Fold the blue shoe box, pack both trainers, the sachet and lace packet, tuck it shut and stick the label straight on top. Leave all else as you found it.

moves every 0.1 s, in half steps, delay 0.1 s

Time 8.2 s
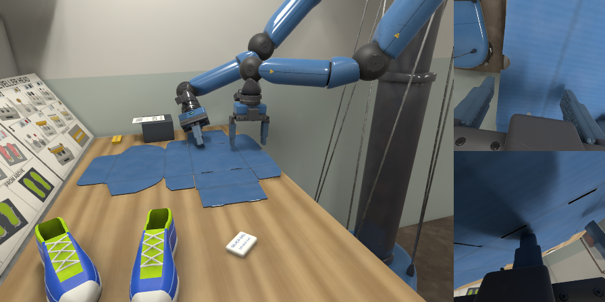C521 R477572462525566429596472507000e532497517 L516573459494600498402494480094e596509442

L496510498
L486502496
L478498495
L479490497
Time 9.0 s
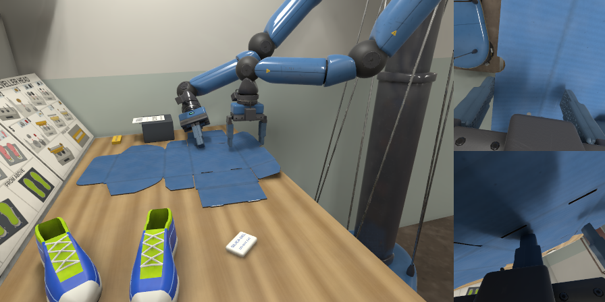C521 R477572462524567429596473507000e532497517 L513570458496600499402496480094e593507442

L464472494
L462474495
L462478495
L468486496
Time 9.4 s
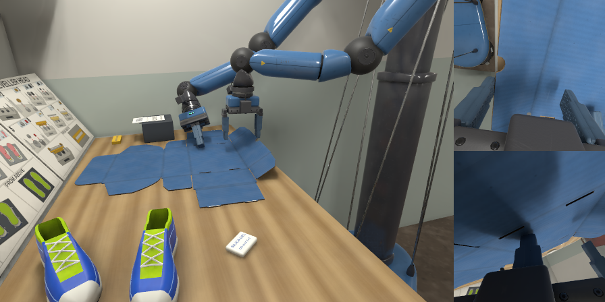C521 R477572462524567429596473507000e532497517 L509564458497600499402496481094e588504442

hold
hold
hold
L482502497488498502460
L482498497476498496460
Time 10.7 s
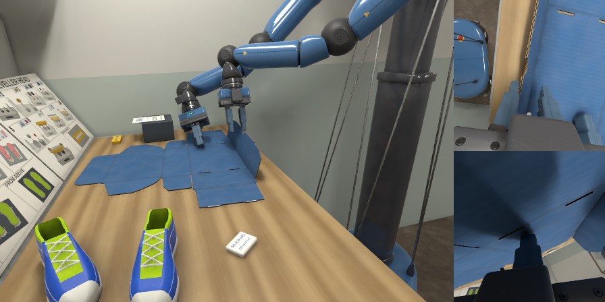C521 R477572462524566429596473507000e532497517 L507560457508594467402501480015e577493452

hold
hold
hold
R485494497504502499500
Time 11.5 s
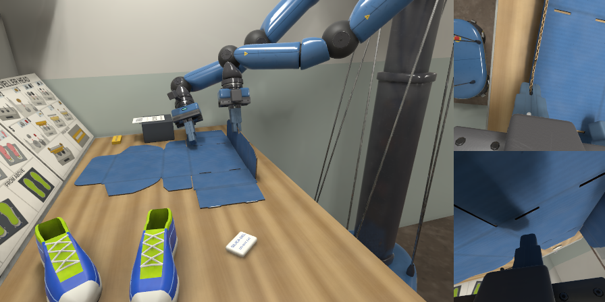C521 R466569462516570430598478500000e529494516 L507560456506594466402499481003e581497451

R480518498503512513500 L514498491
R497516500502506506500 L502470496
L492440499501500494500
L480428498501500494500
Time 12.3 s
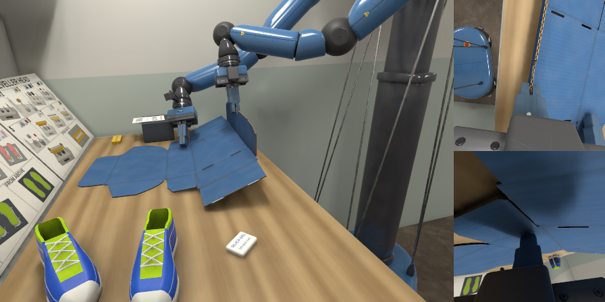C521 R462571461505572431599486492000e530495516 L503538453511594467402505482003e573488451

L444446489500498497500
L441456489
L441464489500498500500
L457476492
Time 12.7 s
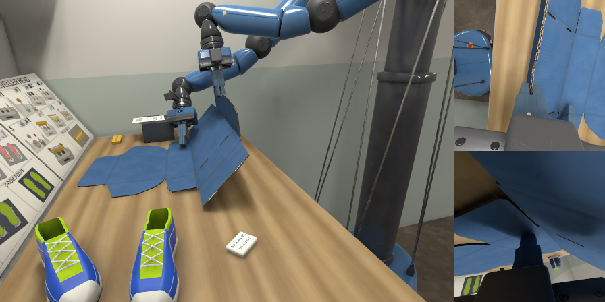C521 R462571461505572431599486492000e530495516 L491527451514594468402509482003e560469451

L482490497
hold
hold
hold
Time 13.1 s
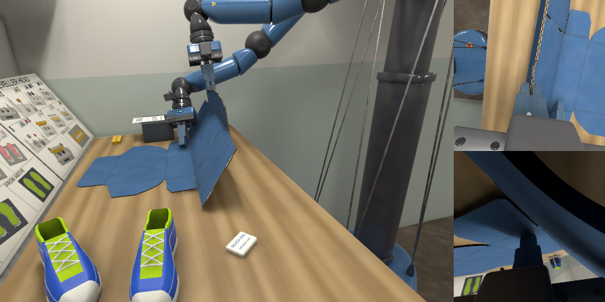C521 R462571461505572431599486492000e530495516 L488526450514594468402508482003e558465451

R495478509
R487456516 L497496497500500500500
R487454519 L501476486498508501500
R493466516 L504456473500516503500
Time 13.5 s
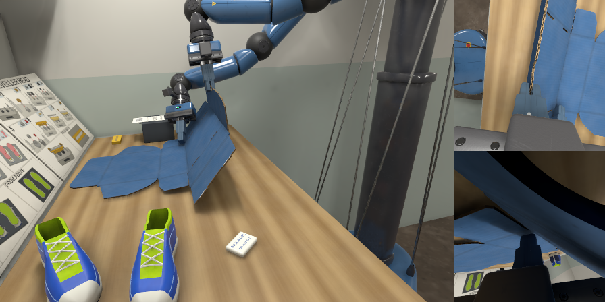C521 R460566464505572431599486492000e532497518 L488525450513594468402508483003e559468450

R494472515 L507464455499524508500
R495476512 L509480443497530513500
R495478512 L513490432496532511500
R493474514 L510488424495534504500
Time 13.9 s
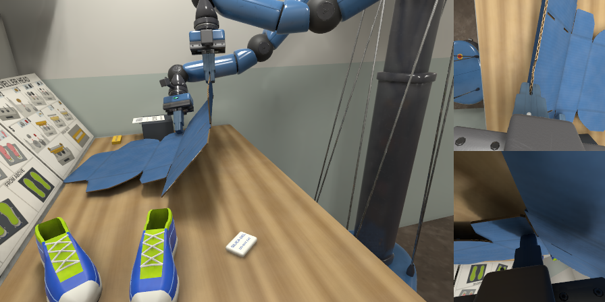C521 R459560467505572431599486492000e532498520 L489518439499594466400500503003e568484444

R497474515499496506500 L506488417497536497500
R510480515499482521500 L504486414498536494500
R523486515500470534500 L503486417499538493500
R528488515499466540500 L503488419499544496500
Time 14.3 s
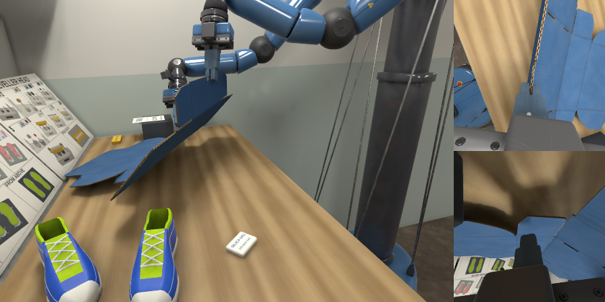C521 R459555470503573431600497501000e537502521 L490516421491594467405501531003e571489435

R530488514498466541500 L504490421497550500500
R530488514498466541500 L504490427498554501500
R530488514499466540500 L501490432500556500500
R527488514499466540500 L496492439497556500500
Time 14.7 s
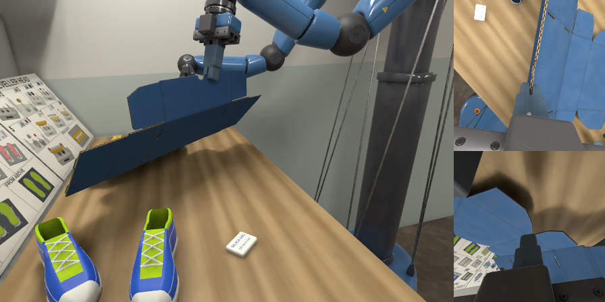C521 R466552474498572431592528527000e547509524 L491513404479594474425502566003e575493425

R527490514498466541500 L492494447494556499500
R530490514498466541500 L490496456496554498500
R530488514499466540500 L489496468495556497500
R527486514499468540500 L488498479490556498500
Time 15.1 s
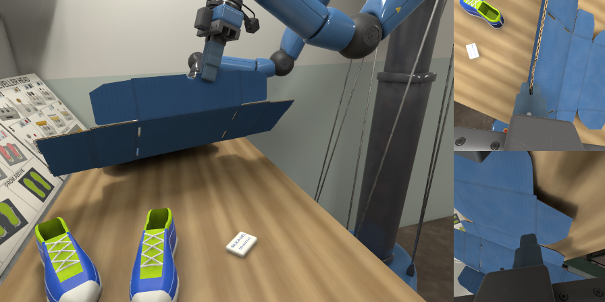C521 R472550477494571429569554548000e557514526 L489512393471594483460504591003e576493417

R528488515499466540500 L484498487489556499500
R530488514499466540500 L483498496489554499500
R529486513499466540500 L480498504487554500500
R530488514499466540500 L481500508484554503500
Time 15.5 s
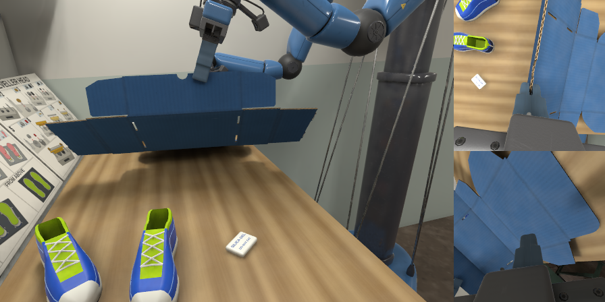C521 R479547480490568427535571561000e564517527 L485512391466593489502512599003e575492415

R526490512498470535500 L482500513483554504500
R515494506498484520500 L483500520482554507500
R504498502 L481500524481554508500
L481502527481552511500
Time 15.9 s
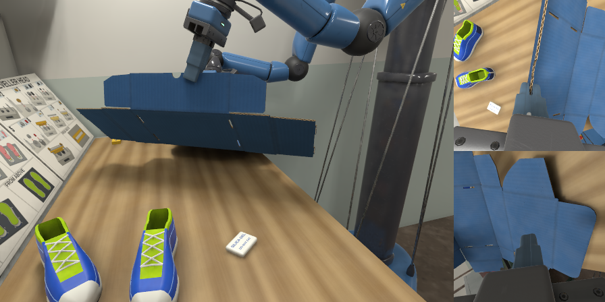C521 R483545482489565425509576565000e569518528 L481512394459591493541526587003e576493416

L482502531482552513500
L484502534482552515500
R499506498 L487502537484552518500
R495528491 L488502539487550522500
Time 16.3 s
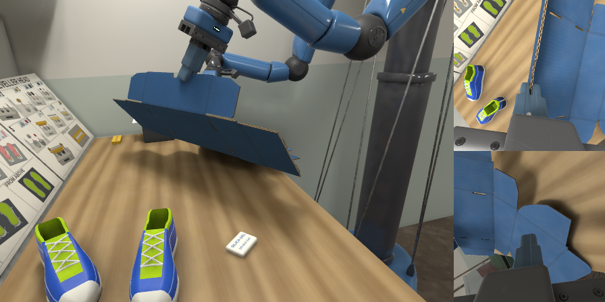C521 R483545482489565425509576565000e568518528 L477513401448585500568542560003e579496418

R492548481 L488504539485550523500
R489554478 L488504539486550524500
R490548482 L491504533490544522500
R494526492 L496502517495524512500
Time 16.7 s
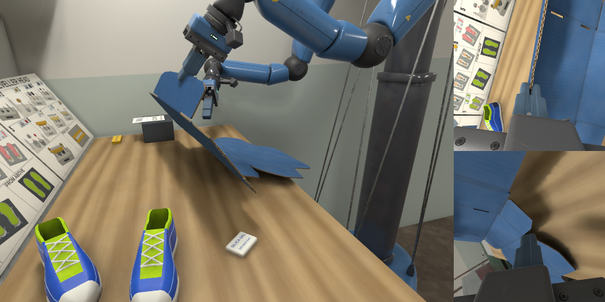C521 R481555478489565425509576564000e566517527 L474514410437576514577558527003e583500419

hold
hold
R503500500
hold
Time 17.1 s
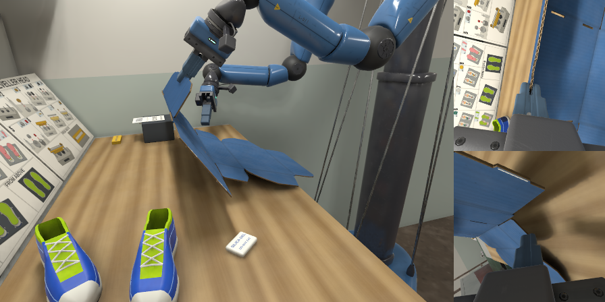C521 R480557477489565425509576565000e566517527 L474514411436575518576561521003e584500418

hold
hold
L503498500
L503498500
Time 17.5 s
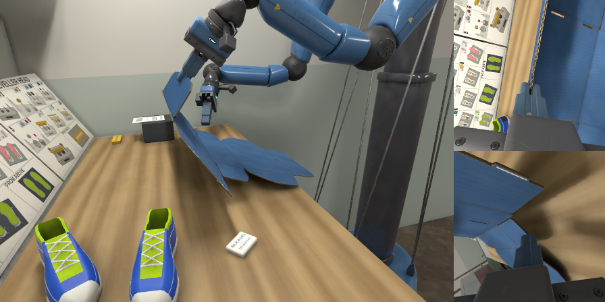C521 R480558477489565425509576565000e566517527 L474514411436575517576561521003e584501418

hold
hold
hold
R500498500500498500500 B501501499
R503498500 L504500499 B502502497
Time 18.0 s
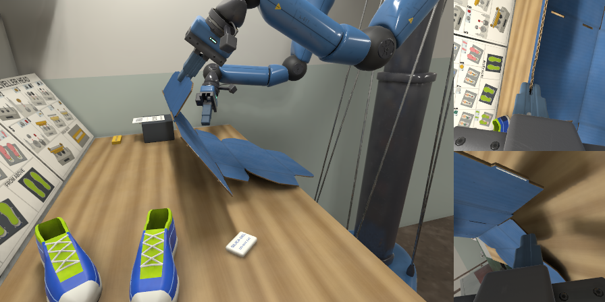C521 R480557477490565425509576565000e566517527 L474514411436575517576561521003e584501418

R503500500500498500500 L507500499 B503504496
R503500500500498500500 L510500499500498503500 B504505495
R504498499500498500500 L512498498 B505507493
R507500499500496500500 L514500498500496500500 B506508491
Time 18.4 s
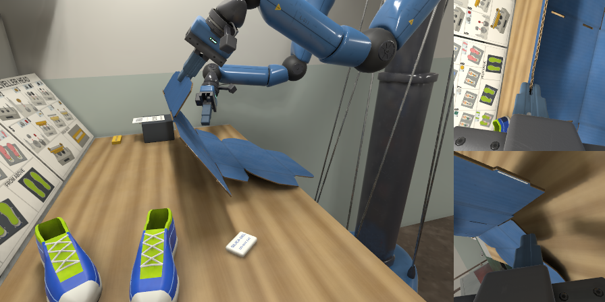C521 R480557477489565425509576565000e566517525 L474514411435574518576562521003e584502417

R507500499500496500500 L514500498500496500500 B506509490
R506500501500496500500 L516500500500496500500 B507509489
R508500501500494500500 L518498500498496501500 B508510488
R508498501500494500500 L520498499498496501500 B509511487
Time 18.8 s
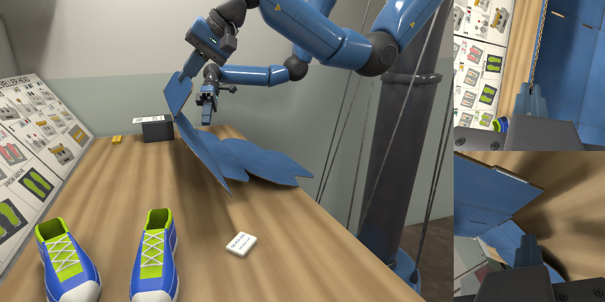C521 R481557477490565425509576565000e566517522 L474514411435574518576561521003e583504414

R507500499500496500500 L520500499500494500500 B509512487
R508500501500494500500 L522502498500494500500 B510512486
R510500499500494500500 L523500499498494501500 B510513486
R508498501500494500500 L521500501498494501500 B510513486
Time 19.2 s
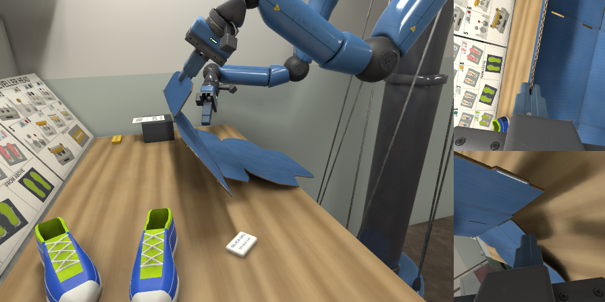C521 R480558477489565425509576565000e566517519 L475514411435574518576561521003e583507410

R508500501500494500500 L520500499500496500500 B509512486
R508500501500494500500 L520498499500496500500 B509512486
R510500502 L521498501498494501500 B509512486
R507498502500496500500 L520498502 B509511487
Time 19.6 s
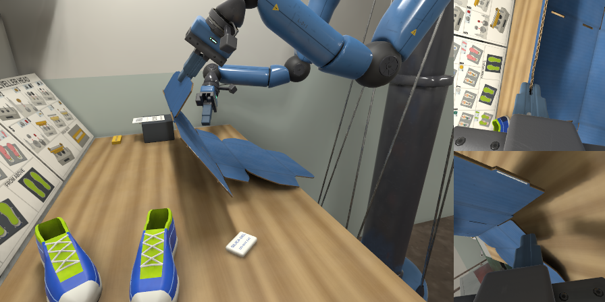C521 R481558477489565425509576565000e567517515 L474514411436574518576561520003e582509407

R508498501500494500500 L518500500500496500500 B508510488
R506500501500494500500 L516500500500496500500 B508510489
R506500501 L516500500498496501500 B507509490
R506498501500498500500 L513498500500496503500 B506508491
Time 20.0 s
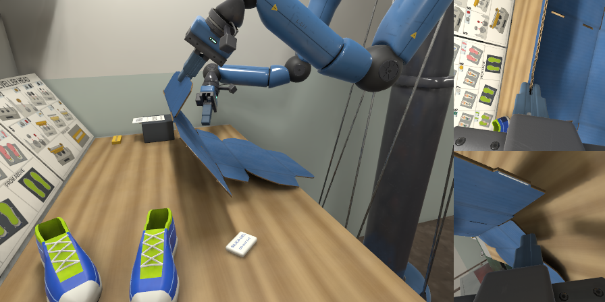C521 R480557477489565425509576565000e566517512 L474514411436574518576561520003e581511404

R507500502500496500500 L511500501 B505507492
L510498502500498500500 B504505494
R503498500 L508498501 B503504496
B502503497
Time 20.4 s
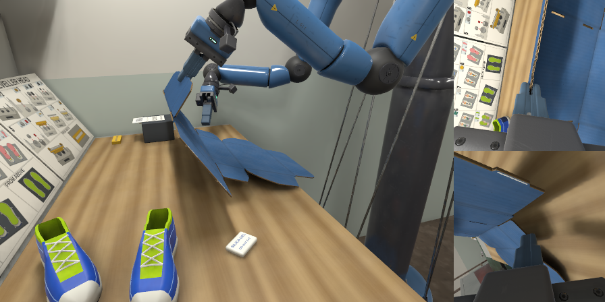C521 R480557477489565425509576565000e566517510 L474514411436574518576561521003e580512402

R503500500
hold
L501498502500500503500
hold
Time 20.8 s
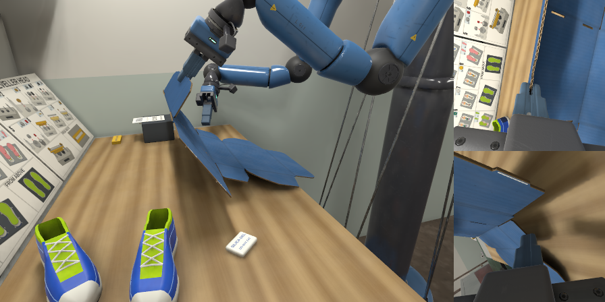C521 R481557477489565425509576564000e566517510 L474514411436574518576561520003e580512402

hold
hold
hold
R500498500 L500498500
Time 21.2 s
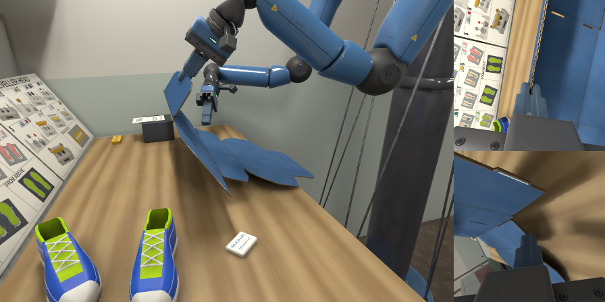C521 R481557477489565425509576564000e566517510 L474514411436574518576561520003e580512402

Re500510500 Le494508499
Re500522500 Le489516499
R500498500e500530500 Le484522500
Re500532500 L500496500e482524500
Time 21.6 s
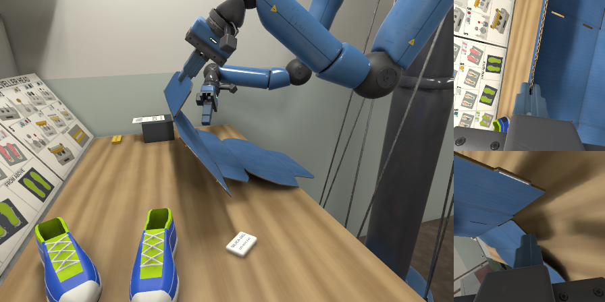C521 R481557477489565425509576565000e566521510 L474514411436574518576561520003e578515402

Re497534500 Le482524500
Re497534500 L500498500e482526500
Re496534501 Le482524500
Re496530501 L500500500e482522500
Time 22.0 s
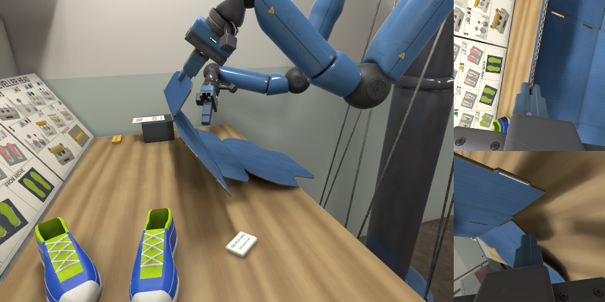C521 R481557477489565425509576565000e566529510 L474514411436574518576561520003e574521402

R500500500e496526501 Le486518499
Re497518500
hold
hold
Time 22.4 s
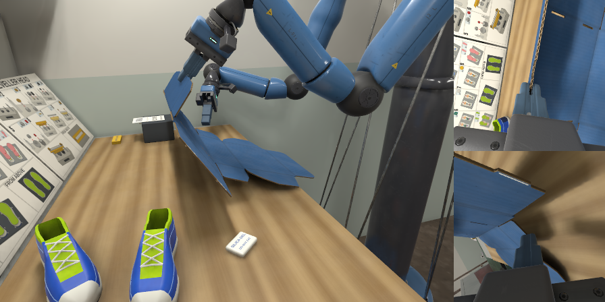C521 R480557477489565425509576565000e565533510 L474514411436574518576561520003e572524401

hold
hold
R495538491
R489572481
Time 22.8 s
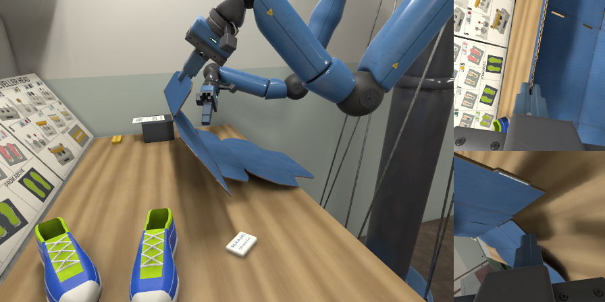C521 R480561477489565425509576564000e565533510 L474514411435574518576561520003e572523401

R496558461
R509522451500500500500
R518486462
R523460478
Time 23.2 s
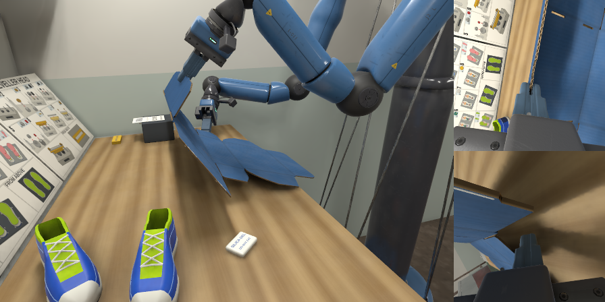C521 R481567468489565425509576564000e567534508 L474514411436574517576561520003e572523401

R527446483
R529442478
R530448467
R528458453
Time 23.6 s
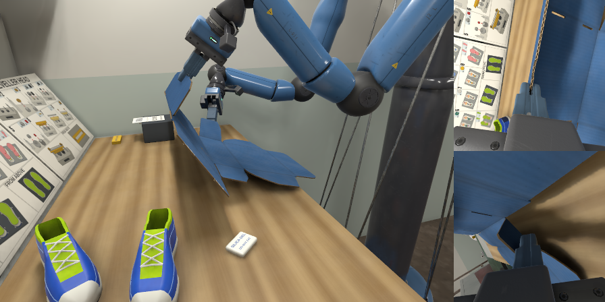C521 R488554462489565425509576565000e571535506 L474514411436574518576561520003e572523401

R525474443
R520488439 L500502500
R503506453 L498518501
R483524470 L500536503
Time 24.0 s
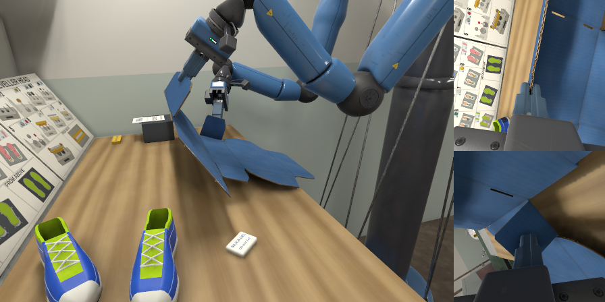C521 R491553451489565425509576565000e573535504 L474516411435574518576562520003e573524401

R474532478 L501546504501500502500
R473532481 L498546504
R475532479 L498544504
R476530478 L500538503
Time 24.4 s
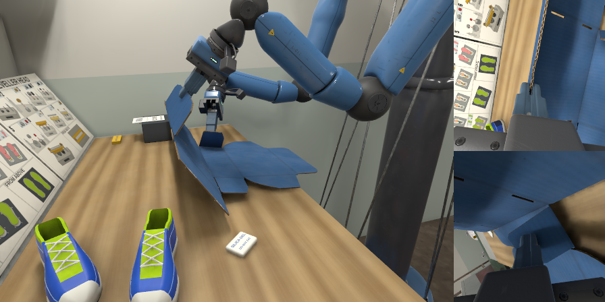C521 R485560446489565425509576564000e569534503 L474526412435574519576562520003e578527402

R490528475 L501524502501500502500
R503526472
R508526470 L504500502
R508522475
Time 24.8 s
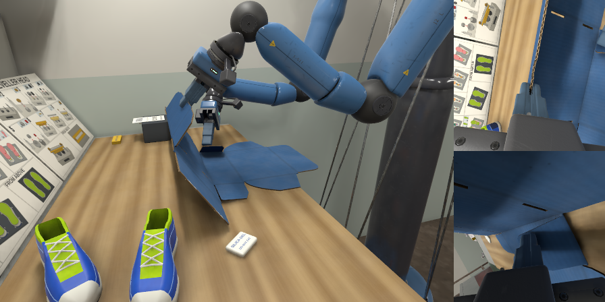C521 R484566440489565425509576564000e568534501 L474529412435574519576562520003e580528402

R501502504
R491478533 L500500500
R487470547
R490468553
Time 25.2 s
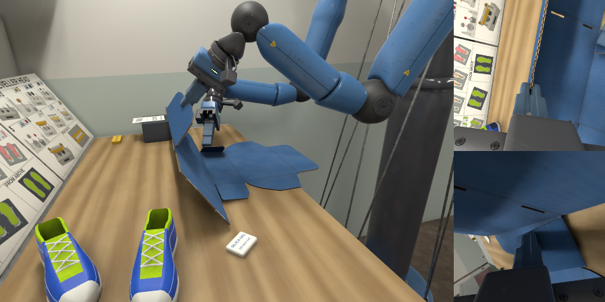C521 R483564445489565425509576564000e567534502 L474529412435574519576562520003e580528402

R498462569
R506458586
R507456593500498503500
R499452589501494510500
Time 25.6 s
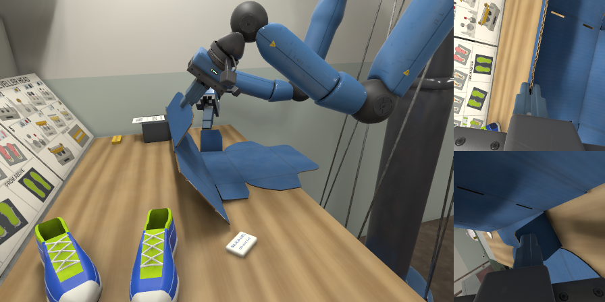C521 R483555463489565425508576564000e568534506 L474529412435574519576562520003e580528402

R469452560503482531500
R439452530504472551500
R424456509503466560500
R422458497503466560500
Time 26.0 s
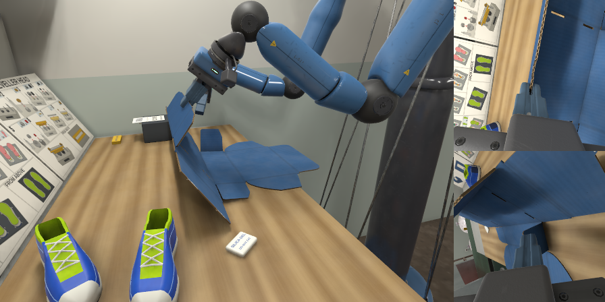C521 R472544472482561423471571564000e559531509 L474529412435574519576562520003e580528402

R419452490502472553500
R419446484502478543500
R435446469502488524500
R455456452
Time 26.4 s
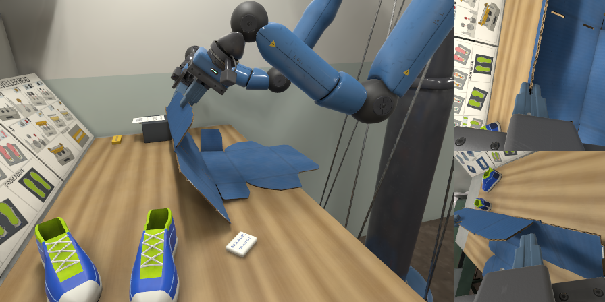C521 R455533467477556420440556557000e545524509 L474529412435574519576562520003e580528402

R496486449
R536516452
R557534468
R563538482
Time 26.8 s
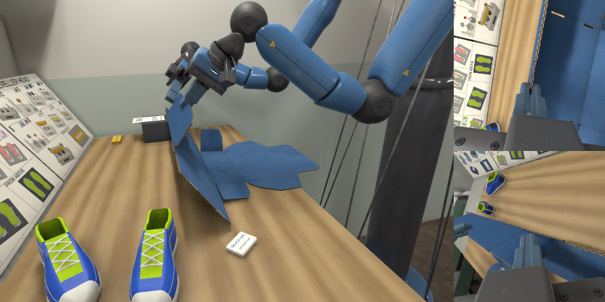C521 R459535458476556421440556558000e549526506 L474529412435574519576562520003e580528402

R561536473
R554530455
R537516438
R519502429
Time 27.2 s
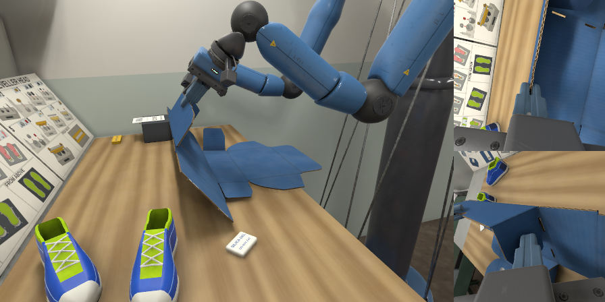C521 R470541448476556421440556558000e560531503 L474529412435574519576562520003e580528402

R498484429
R484474446
R489492509
R499512571 L497502503502500499500
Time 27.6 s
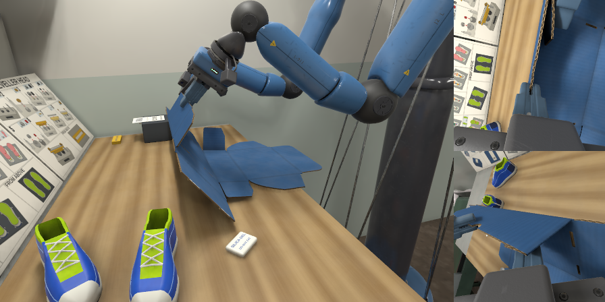C521 R469538440476556421440556557000e558530500 L474529412435574519576562520003e580528402

R482502593498500501500 L483506498504500486500
R455482584 L466508494508500472500
R430460550 L457512489510498468500
R416454521502500499500 L457514486510498468500
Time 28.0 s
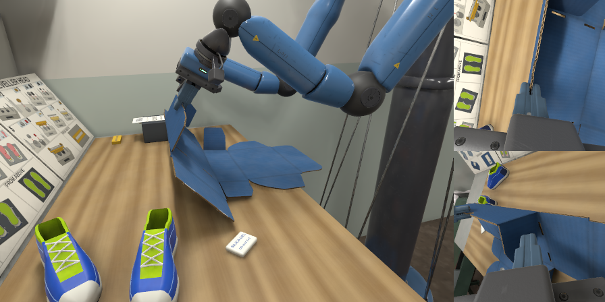C521 R460535457476555420440556557000e550527505 L468531411449583522586547522003e568521400

R415492514502500490500 L459512485512498467500
R423540520504500483500 L461508488510500468500
R431554524504500483500 L467506491508500472500
R438552526503500485500 L470504492508500475500
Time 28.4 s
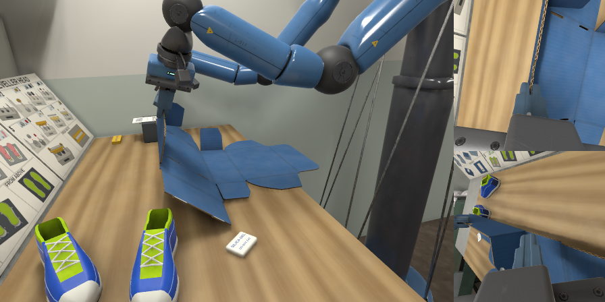C521 R442539460483559421445561558000e532515506 L459534408471591529594522525003e552506397

R448550522503500487500 L476502494505500481500
R466550518504500489500
R479550515504500492500
R487544513502500493500 L503498500501500502500
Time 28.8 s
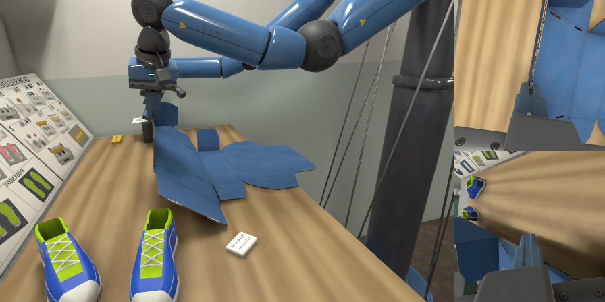C521 R434551465489561422450565558000e520501508 L456534407480593531596513526003e546498396

R516532510
R545522507
R561502501
R565470493
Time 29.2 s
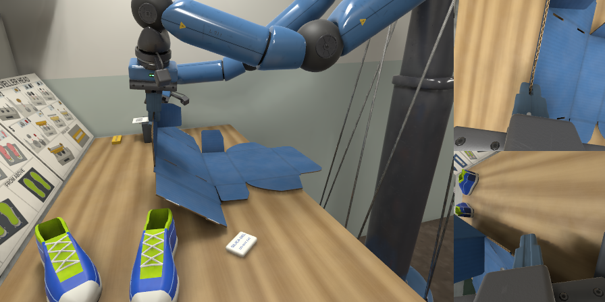C521 R441555466489562422451565558000e526509509 L456535407481593530596512523004e545498396

R567452486 L497496500
R571442472
R574440454
R569452432
